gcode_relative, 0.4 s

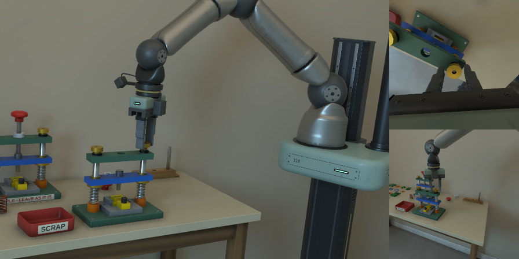R 569 -250 986, 0 0 -100, -97 -23 0, 39. Base. Camera 1640 654 1304, -80 -56 -19, -59 80 9

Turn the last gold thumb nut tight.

G91 G1 X-0.8 Y0.1 Z-0.8 A-0.2 B0.2 C29.6 S38.7
